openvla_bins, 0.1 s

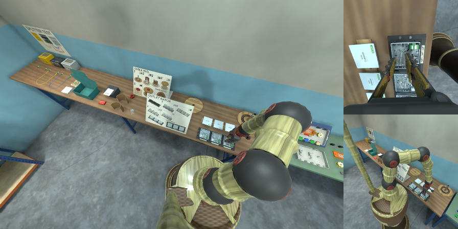R 504 217 1019, 3 43 90, -34 85 -39, 30. Base. Camera 1883, 0 -50 -87

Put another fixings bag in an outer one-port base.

128 128 128 128 128 128 80 128 128 128
